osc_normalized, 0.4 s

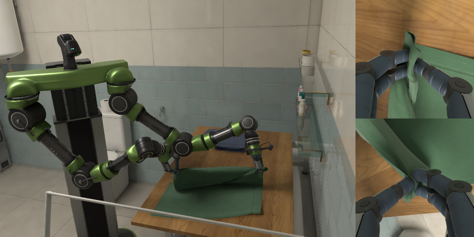R 335 388 148, -4 43 -90, 45 -80 -40, 0, tips 0 -9 144, 12 5 146, -12 5 146. L 489 767 122, 3 26 -96, 86 -51 -11, 1, tips 0 5 145, 12 -14 146, -12 -13 146. Base. Camera 1560 -72 909, -87 34 -35, 39 92 -5

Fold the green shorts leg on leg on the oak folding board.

[0.063, -0.068, -0.038, 0.043, 0.033, 0.057, 1.00, 0.000, 0.000, 0.000, 0.000, 0.000, 0.000, 0.000, 0.000, 0.000, 0.087, -0.079, -0.019, 0.086, 0.082, -0.038, 1.00, 0.000, 0.000, 0.000, 0.000, 0.000, 0.000, 0.000, 0.000, 0.000, 0.000, 0.000, 0.000]
